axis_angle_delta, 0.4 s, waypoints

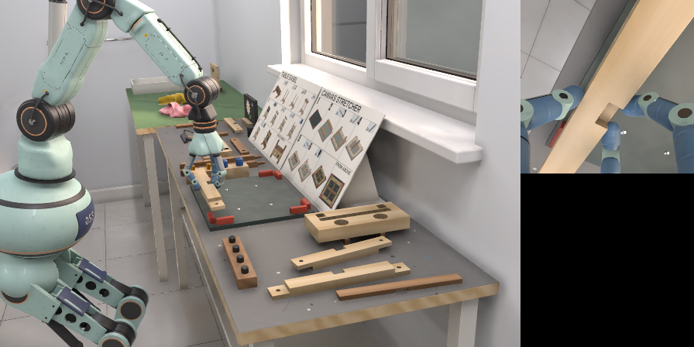R 419 -104 75, 0 1 -100, 95 30 1, 33, tips 0 -32 146, 16 14 144, -16 14 144. Base. Camera 601 -1543 585, -3 95 -32, 100 1 -5

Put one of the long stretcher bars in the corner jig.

position: 0.1 -0.2 -1.1; rotation: -0.27 -0.22 -0.94 2.0; gripper: 1.9; thumb: 0.0 1.3 -0.4; index: -0.5 -0.7 -0.3; middle: 0.5 -0.7 -0.3
